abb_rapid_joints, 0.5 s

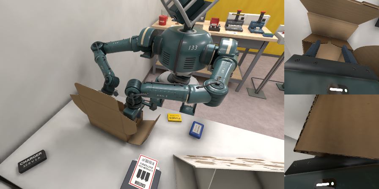R joints 68 68 -87 121 34 -74 62, 476 -332 33, 57 -25 -78, 5 96 -27, 26. L joints 87 -3 -88 69 86 -90 -21, 470 -85 88, 0 -2 -100, 100 -4 1, 70. Torso joints 382. Base. Camera 823 128 628, -67 -33 -66, -44 90 0
T_ROB_R: MoveAbsJ [67.6,68.2,-87.5,121.1,34.1,-73.5,62.2], vmax, fine, tool0;
T_ROB_R: g_MoveTo 25.7;
T_ROB_L: MoveAbsJ [86.7,-2.8,-88.0,68.6,86.4,-90.1,-21.2], vmax, fine, tool0;
T_ROB_L: g_MoveTo 70.4;
Set_torso [382.0];
Set_base [0.0,0.0,0.0];

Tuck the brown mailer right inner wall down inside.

T_ROB_R: MoveAbsJ [66.5,68.2,-88.2,120.8,31.9,-72.7,63.2], vmax, fine, tool0;
T_ROB_R: g_MoveTo 22.5;
T_ROB_L: MoveAbsJ [88.8,-1.1,-85.4,73.2,87.5,-92.1,-12.9], vmax, fine, tool0;
T_ROB_L: g_MoveTo 71.6;
Set_torso [380.1];
Set_base [0.1,0.0,0.0];
